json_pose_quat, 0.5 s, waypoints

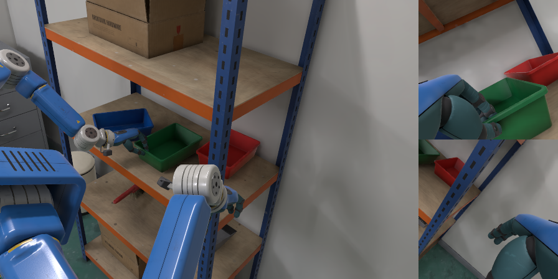R 407 -405 244, 0 0 -100, 100 0 0, 96, tips 15 -12 123, 21 106 124, 4 106 125. L 632 122 64, 48 -33 -81, -87 -2 -50, 0, tips 16 -37 124, 21 -52 126, 4 -52 124. Base. Camera -70 -726 857, 66 51 -55, 65 -76 8
{"right": {"position": [0.407, -0.405, 0.244], "rotation": [0.002, -0.707, -0.707, 0.000], "gripper": 0.096, "thumb": [0.015, -0.012, 0.123], "index": [0.021, 0.106, 0.124], "middle": [0.004, 0.106, 0.125]}, "left": {"position": [0.632, 0.122, 0.064], "rotation": [0.067, -0.648, 0.698, -0.297], "gripper": 0.000, "thumb": [0.016, -0.037, 0.124], "index": [0.021, -0.052, 0.126], "middle": [0.004, -0.052, 0.124]}, "base": [0.000, 0.000, 0.000]}

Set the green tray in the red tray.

{"right": {"rotation": [0.001, -0.707, -0.707, 0.001]}, "left": {"position": [0.636, 0.115, 0.095], "rotation": [0.076, -0.650, 0.693, -0.303], "thumb": [0.017, -0.054, 0.118], "index": [0.020, -0.039, 0.120], "middle": [0.004, -0.049, 0.123]}}
